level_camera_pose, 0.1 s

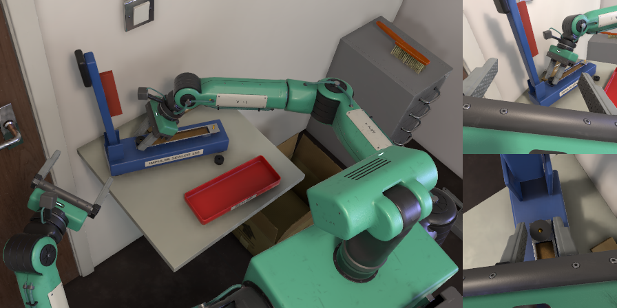R -107 1124 852, -55 81 -17, -32 -1 95, 36. L -200 923 607, 28 7 96, 91 31 -28, 110. Base. Camera 1216, 10 80 59, 99 -12 0
R473781463445581483468499595036 L450731402528507596591531472110 B500500500

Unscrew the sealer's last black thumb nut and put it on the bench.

R473781463442581502502499600036
